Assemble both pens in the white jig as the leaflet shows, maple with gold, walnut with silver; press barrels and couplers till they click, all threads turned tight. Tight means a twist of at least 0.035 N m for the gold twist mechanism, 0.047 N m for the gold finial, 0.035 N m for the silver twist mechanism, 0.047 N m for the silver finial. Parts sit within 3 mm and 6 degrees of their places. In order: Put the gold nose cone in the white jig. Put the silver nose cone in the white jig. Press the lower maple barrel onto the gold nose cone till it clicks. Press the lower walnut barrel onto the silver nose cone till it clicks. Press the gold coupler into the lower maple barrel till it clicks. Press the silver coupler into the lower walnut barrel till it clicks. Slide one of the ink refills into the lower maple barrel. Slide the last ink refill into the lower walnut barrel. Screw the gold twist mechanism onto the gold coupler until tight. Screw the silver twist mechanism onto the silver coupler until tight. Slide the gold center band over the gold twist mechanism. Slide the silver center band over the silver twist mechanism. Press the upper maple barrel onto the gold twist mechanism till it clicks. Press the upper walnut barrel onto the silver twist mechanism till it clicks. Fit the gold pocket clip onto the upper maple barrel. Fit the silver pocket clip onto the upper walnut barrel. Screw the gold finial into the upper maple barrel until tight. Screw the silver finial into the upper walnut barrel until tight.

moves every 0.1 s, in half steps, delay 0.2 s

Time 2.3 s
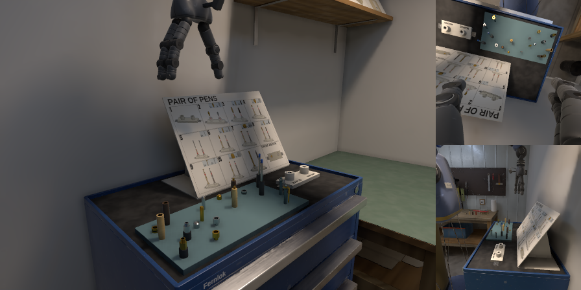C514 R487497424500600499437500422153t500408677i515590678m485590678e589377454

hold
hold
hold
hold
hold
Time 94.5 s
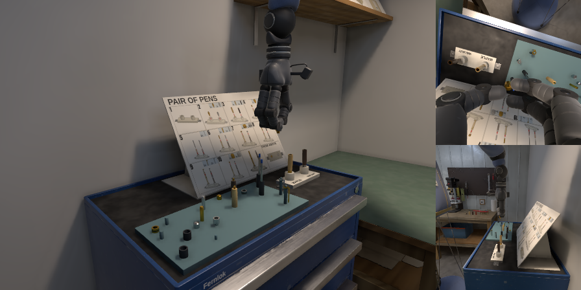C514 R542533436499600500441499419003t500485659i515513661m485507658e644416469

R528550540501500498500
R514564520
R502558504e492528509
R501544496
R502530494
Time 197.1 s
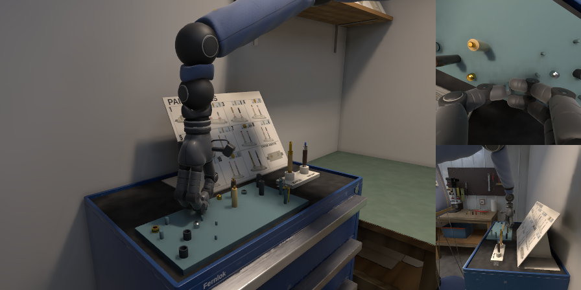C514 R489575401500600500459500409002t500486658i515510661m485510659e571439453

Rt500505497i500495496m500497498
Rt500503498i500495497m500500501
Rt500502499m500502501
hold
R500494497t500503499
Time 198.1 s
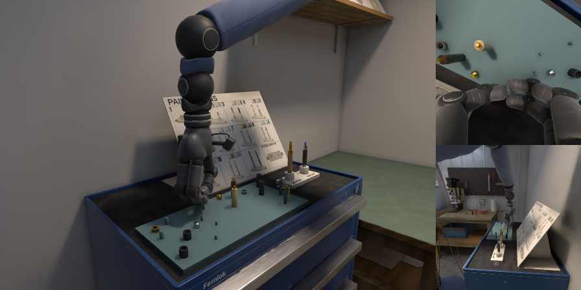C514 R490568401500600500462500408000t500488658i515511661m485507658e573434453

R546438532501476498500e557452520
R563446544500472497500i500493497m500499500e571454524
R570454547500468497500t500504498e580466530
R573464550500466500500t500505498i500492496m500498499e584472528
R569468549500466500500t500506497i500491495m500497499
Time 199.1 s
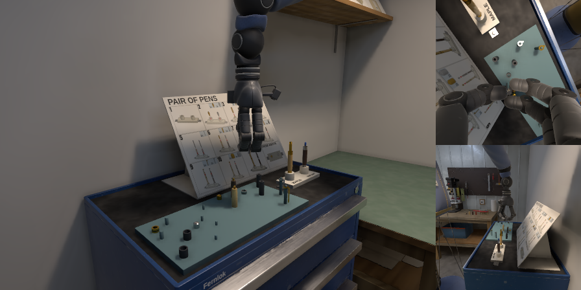C514 R522545425499600500518500402000t500488658i515511661m485504657e615416465

R564472545501466498500e580490511
R567472545500466497500e583494508
R566470546500466497500i500487493e588494508
R572470549501466498500e591498505
R575470551501466498500e595502503
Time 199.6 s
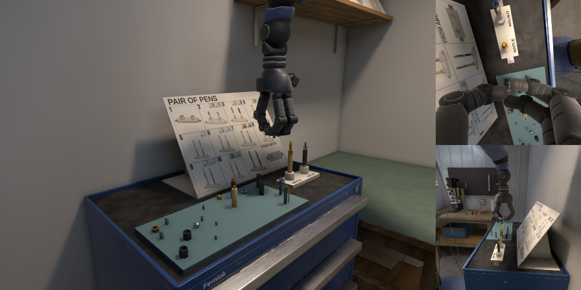C514 R541538439500600500550500413000t500488659i515511661m485503657e639412468

R579474552501468498500e597508501
R578480554501470498500e592514500
R570500550501476498500e578524501
R560522541501482498500e561532503
R534542524501488498500
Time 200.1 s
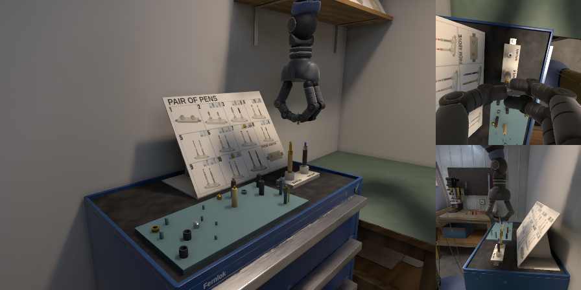C514 R562534454499600500573500431000t500488659i515511661m485503657e665415468

R512548508
R501542498t500507496i500488493m500499500
R501528496t500504498i500490495m500501501e498528509
R503512497t500503498i500491495m500502501e505524507
R503502497m500502501e503514503
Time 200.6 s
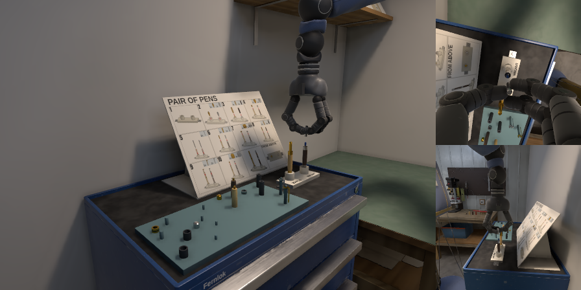C514 R567545458500600500576500435000t500488659i515511661m485503657e668422470

Rt500503498e502508501
hold
hold
R500500500501500496500
R502502501501500493500
R500504503
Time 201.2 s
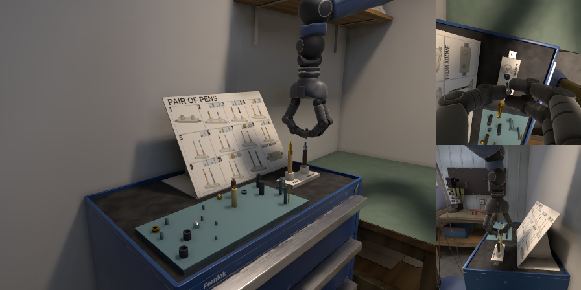C514 R567546458500600500576500435000t500488659i515510661m485505658e667423470

R500506503501500498500
R502506501
R501504498
hold
R500500497
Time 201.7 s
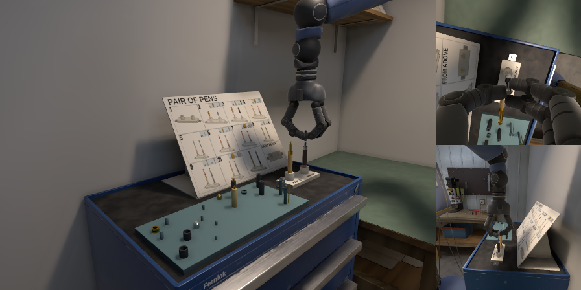C514 R567548460503600501576498435000t500488659i515510661m485505658e665423471

hold
hold
R501498496
R501500496
hold
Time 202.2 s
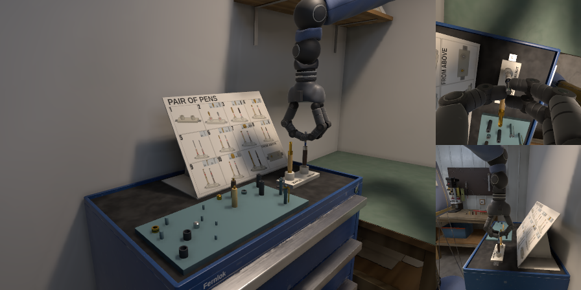C514 R567549460503600501576498435000t500488659i515510661m485505658e665423471

R500498497
R500498497
R500500497
R500504497
R501506496
R501508496
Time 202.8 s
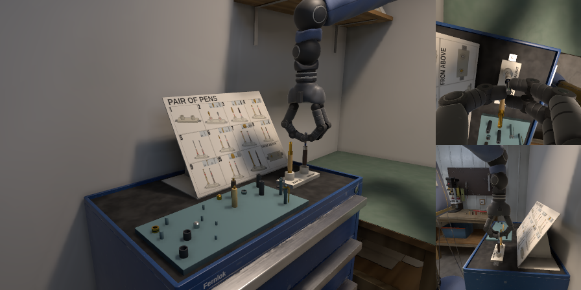C514 R567550460503600501576498435000t500488659i515510661m485505658e664424471

R500506497
R500504497
R501502496
R501500496
R500500497
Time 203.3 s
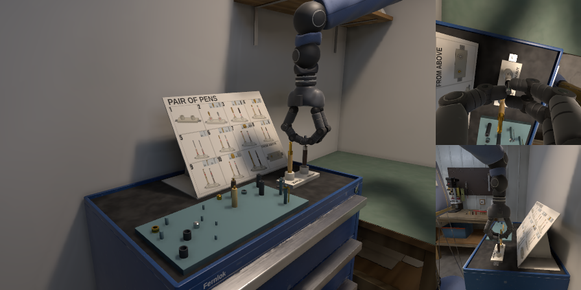C514 R567552460503600501576498435000t500488659i515510661m485505658e664425471

R500500497
R501500496
R500496497
R500496497
hold
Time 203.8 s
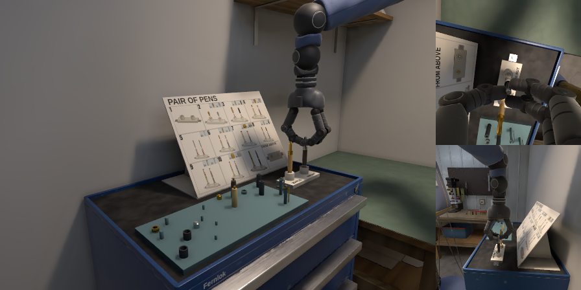C514 R567553460503600501576498435000t500487659i515510661m485505658e664425472

hold
hold
hold
R500498497499526504500
R498498499499554507500
R499498502500574506500i500491494e517518502
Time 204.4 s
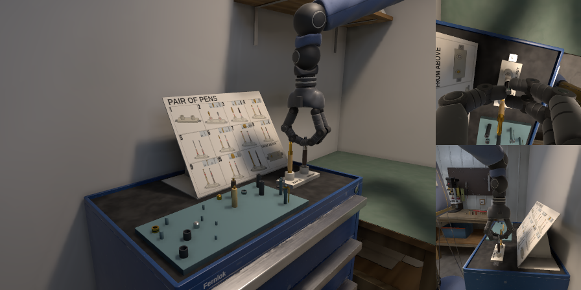C514 R567553460502600500571499429000t500487659i515510661m485505658e665426472

R497498503500588503500t500505498i500490494m500499500
R497498503500592500500t500506498e503514503
R497498503500594500500t500507497i500489493m500498499
R500498503502594501500t500508496i500488492m500497498e504512501
R503498503502594501500i500487492
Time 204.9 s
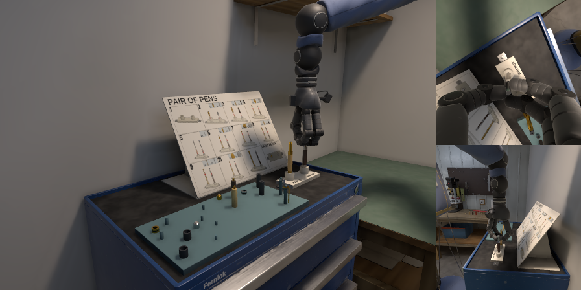C514 R566553461500600500506500400000t500488659i515510661m485504658e667429472

R503498503500594500500t500508496
R503498503500594500500e509514502
R504498501500594500500
R507498501500594500500e510512501
R507498501502594501500
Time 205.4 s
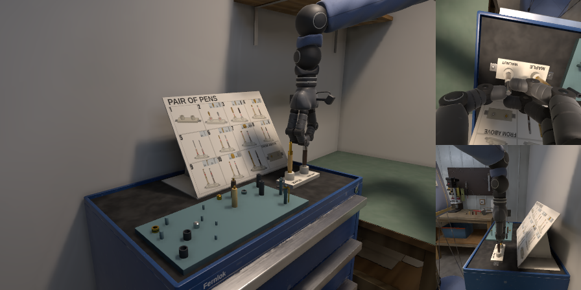C514 R567553463500600500420500441000t500488659i515510661m485503657e669433473

R506498500502594501500
R507498498500594500500e507512501
R507498495500594500500
R505498494500594500500e506508500
R508498494500592500500
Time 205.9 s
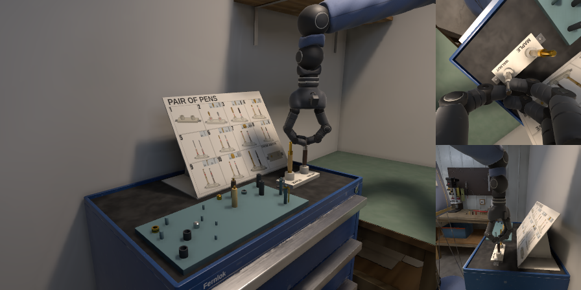C514 R569553463500600500404500528000t500488659i515510661m485502657e672435473

R507498492501580498500
R505498494501564498500t500506497i500489494
R501498496500536500500t500502499i500496498
R501498496500512500500t500499500i500501500m500501500
Rt500498500i500502500m500502500
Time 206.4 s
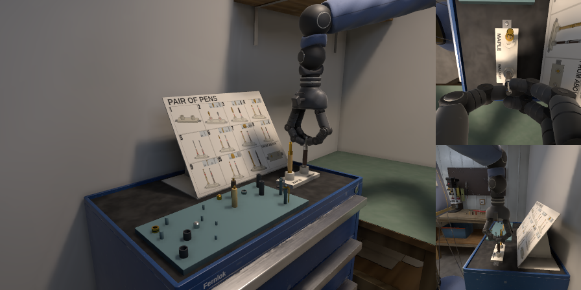C514 R570553463500600500441500581000t500488659i515510661m485502657e673438473

Rt500496500i500504500m500504500
Rt500495500i500505500m500505500
Rt500494500i500506500m500510502
Rt500497499i500504499m500510502
Ri500502499m500508502
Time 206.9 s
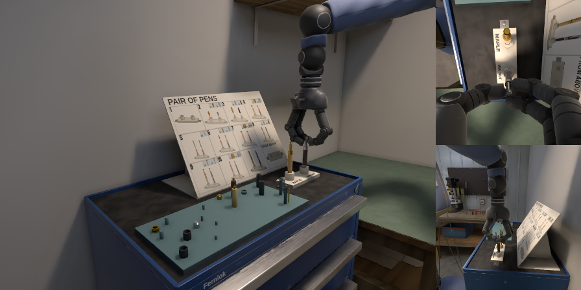C514 R570553463500600500442500581007t500483659i515516661m485508657e673438473

Ri500500499m500505501
R500496497500496500500m500503502
R498496499500476500500m500502501e503498500
R497496500500450500500m500501501
R496496499500428500500e496492499
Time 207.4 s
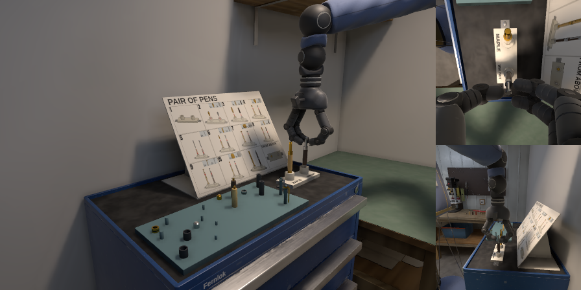C514 R570553463500600500438500579013t500481658i515517660m485516660e673438473

R494496498500412500500
R494494498500406500500
R494496498500406500500e497494500
R494496498500408500500
R495494496500408500500e493492499
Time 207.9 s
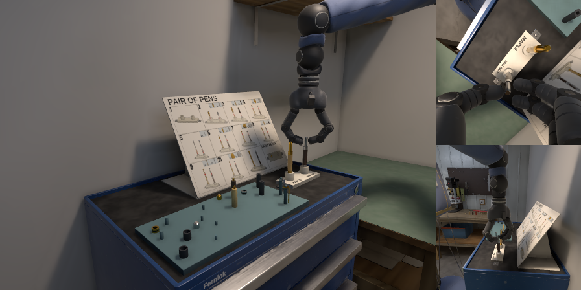C514 R568553463500600500400500505014t500481658i515517660m485517660e671435473

R494496495500406500500
R492494493502406501500e491490498
R497496492500406500500e491490498
R498494490500404500500e496494499
R497494492500406500500e500496500
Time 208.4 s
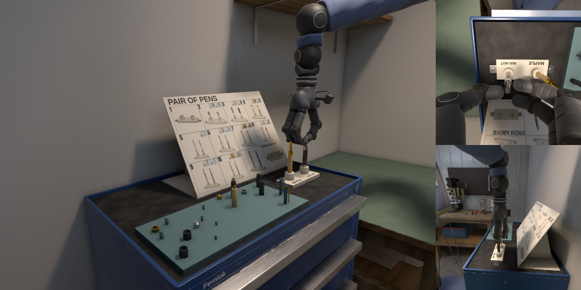C514 R567552462500600500434500425014t500481658i515517660m485517660e669431472

R499496492500406500500e496494499
R501496490500406500500
R501496490500406500500
R501496490500406500500e497492497
R502496491500404500500e500488497
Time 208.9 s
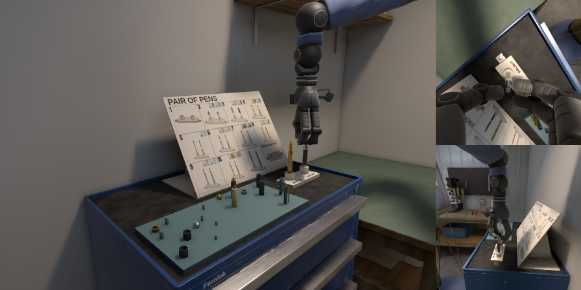C514 R567552461500600500519500402014t500481658i515517660m485517660e668429472

R502494491502406501500e503494497
R505494491500406500500e507496498
R507494492500406500500e505496497
R507494495500406500500e505494497
R507496495500406500500e504496498
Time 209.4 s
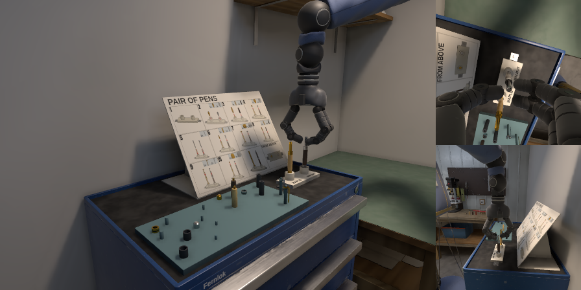C514 R568551459500600500589500455014t500481658i515517660m485517660e668426471

R507496495500406500500e504498498
R507496498500408500500e507496498
R507496498500410500500
R506494500500410500500
R504496501500410500500e505494497
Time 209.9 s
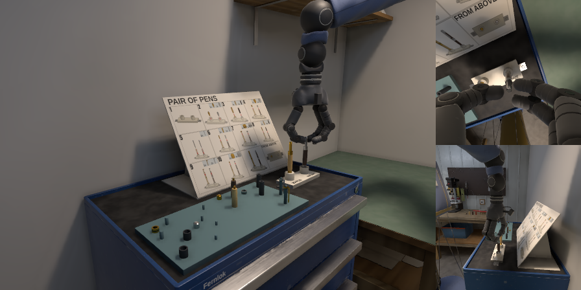C514 R569551459500600500591500542014t500481658i515517660m485517660e669424470

R504496501500410500500
R503494503500410500500
R503494503502410501500e503494497
R502496501502418501500e510518504
R500496500501432498500e515550513
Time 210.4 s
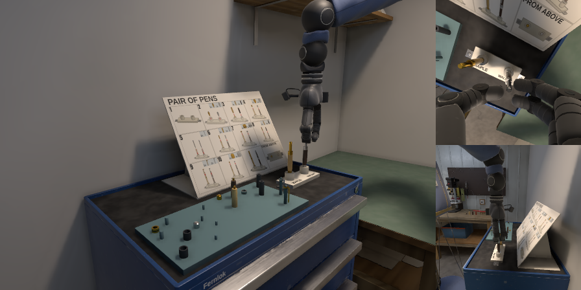C514 R570550461500600500527500596014t500481658i515517660m485517660e670421469

R502498501500458500500
Re507522504
R501496496
R500496494501500498500
hold
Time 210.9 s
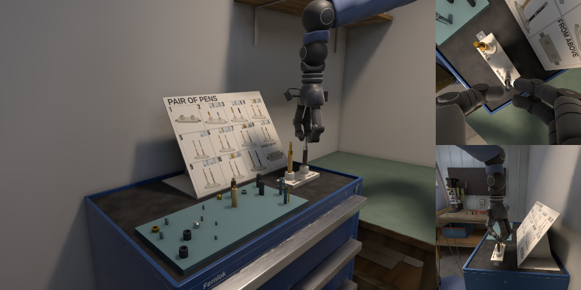C514 R571550462500600500494500600014t500481658i515517660m485517660e673428471

hold
hold
Rt500503500i500497500m500498500
Rt500505500i500495500m500495500
R501496496i500495500
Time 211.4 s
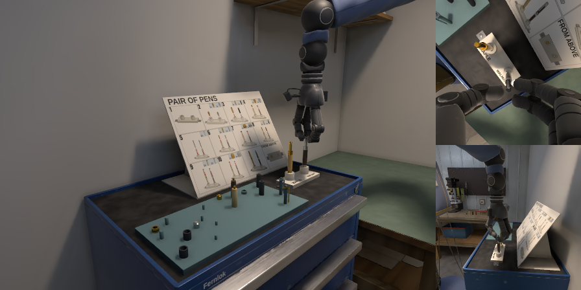C514 R571550462500600500493500600013t500482658i515517660m485517660e672428471

Rt500504500i500495500m500495500
Rt500503500i500495500m500495500
Rt500503500i500495500m500495500
Rt500499500i500499500m500499500
Rt500503497i500497497m500498498
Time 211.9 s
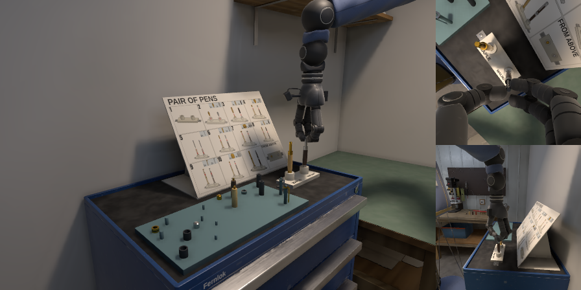C514 R571550461500600500493500600001t500487659i515511661m485510660e672428471

Rt500506496i500494496m500497497
Rt500508495i500493496m500495497
R501498496500502500500i500493496
R500496494500522500500t500508496i500491496m500496499
R501496493500548500500t500506497i500492496m500499500
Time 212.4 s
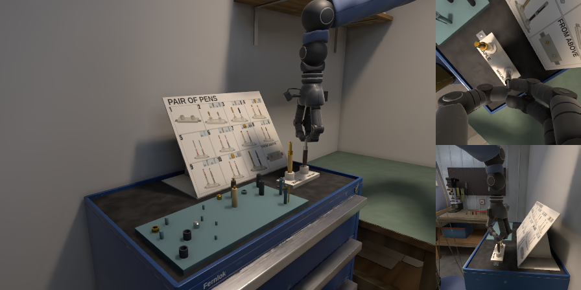C514 R571550461500600500494500600000t500488658i515511660m485505657e672428471

R499498492500570500500
R497498492500584500500t500506496i500491495
R497498492500588500500t500507496i500490495m500499499e500510503
R497498492500590500500e499506502
R497498492500590500500t500508496i500489495m500498499e503508503
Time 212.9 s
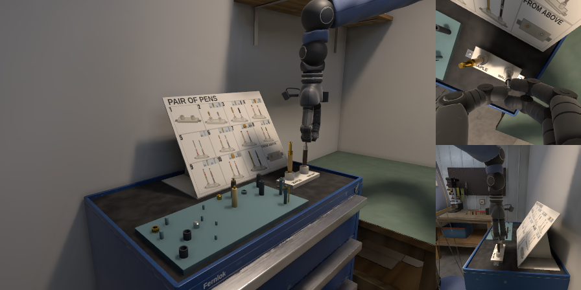C514 R570550460500600500557500582000t500488658i515511661m485504657e672430472

R495498493500590500500e500510503
R494498495500590500500e500510503
R494498495500590500500e500508503
R494498498500590500500e500510503
R494498498502594501500
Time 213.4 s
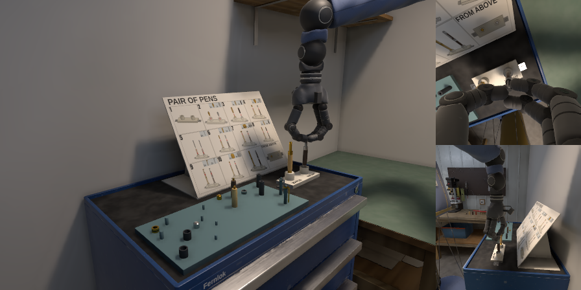C514 R569550459500600500599500517000t500489658i515512661m485503657e671431472

R494498498502594501500
R493498499500596500500e497508503
R494498500500594500500
R496498502500592500500e503510503
R497498503500594500500
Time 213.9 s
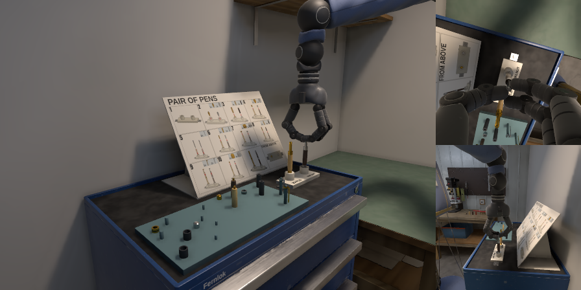C514 R567550460500600500568500427000t500489658i515512661m485503657e669433473

R497498503502596501500e504510501
R500498503502594501500
R500498503500594500500
R500498503500594500500e506512502
R503498503502594501500
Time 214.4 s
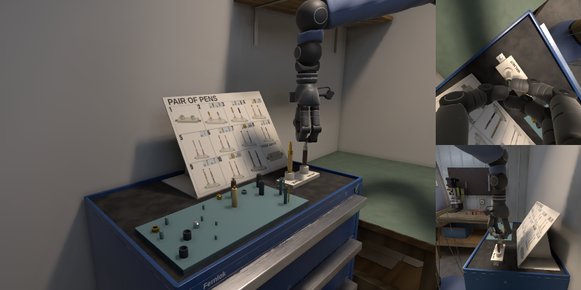C514 R567550461500600500484500401000t500489658i515512661m485503657e670436473

R503498503502594501500e506508500
R506498502500594500500
R506498500500594500500
R506498500500594500500e510510501
R506498500500594500500
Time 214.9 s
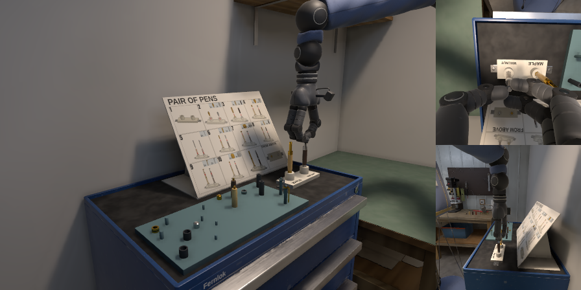C514 R568550463500600500412500452000t500489658i515512661m485503657e672438473

R507498498502596501500e507506498
R508498497501596498500
R507498495500592500500
R505498494500592500500
R505498494500584500500e504498498
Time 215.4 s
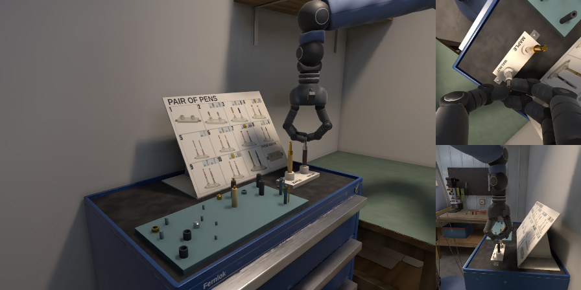C514 R569550463500600500408500540000t500489658i515512661m485503657e674440473

R504498493500570500500t500506496i500489494e501478496
R504498493501544498500t500503499i500495498e497484497
R502498494501518498500t500499500i500501500m500501500e500498500
Rt500498500i500502500m500502500
Rt500497500i500504500m500504500
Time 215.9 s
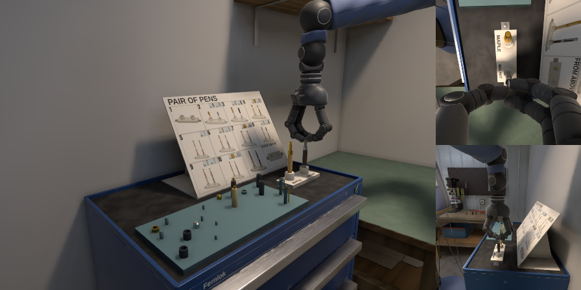C514 R570550462500600500442500581000t500489659i515512661m485503657e674437473

Rt500496500i500504500m500505500
Rt500494500i500506500m500510502
Ri500503499m500509502
Rt500497500i500501499m500508502
Rm500504502
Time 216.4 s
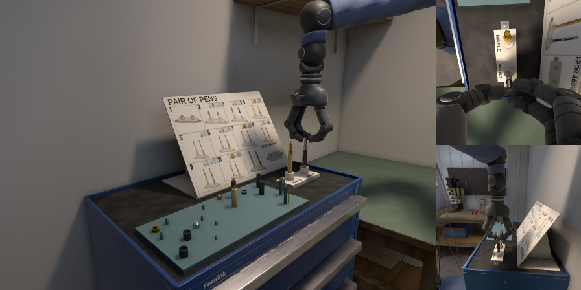C514 R570550462501600500442500581010t500482659i515518661m485512658e673437473

hold
R498496499500482500500m500501501
R497496500500454500500
R496498499500430500500m500501500e500496500
R496498499500416500500
